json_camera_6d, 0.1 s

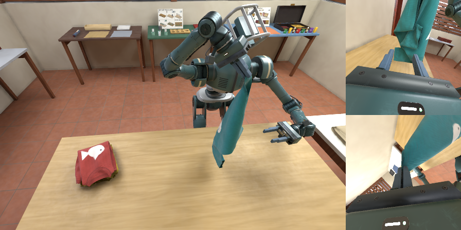R 258 -142 558, 68 69 27, -51 17 84, 3. L 469 100 769, -98 14 -15, -21 -69 70, 50. Base. Camera 842, 1 -72 -70
{"right": {"position": [0.258, -0.142, 0.558], "rotation": [-0.533, 0.705, -0.467, -0.509, 0.174, 0.843], "gripper": 0.003}, "left": {"position": [0.469, 0.100, 0.769], "rotation": [0.002, -0.713, -0.701, -0.206, -0.687, 0.697], "gripper": 0.050}, "base": [0.000, 0.000, 0.000]}

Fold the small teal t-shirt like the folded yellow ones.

{"right": {"position": [0.258, -0.143, 0.558], "rotation": [-0.533, 0.705, -0.467, -0.508, 0.175, 0.844], "gripper": 0.003}, "left": {"position": [0.469, 0.101, 0.769], "rotation": [0.003, -0.712, -0.702, -0.207, -0.687, 0.696], "gripper": 0.050}, "base": [0.000, 0.000, 0.000]}
